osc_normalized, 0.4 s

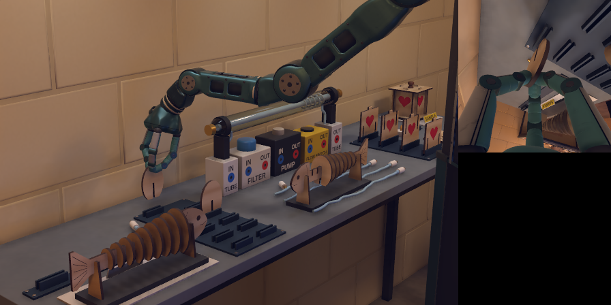R 602 -311 135, 28 20 -94, -60 80 0, 0, tips 0 -13 151, 5 3 151, -5 3 150. Base. Camera 781 1484 711, -20 -94 -29, -98 20 0

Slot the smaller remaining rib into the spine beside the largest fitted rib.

[-0.224, 0.102, 0.299, -0.005, 0.008, -0.172, 0.45, 0.000, 0.000, 0.000, 0.000, 0.000, 0.000, 0.001, -0.001, 0.006, 0.000, 0.000, 0.000]
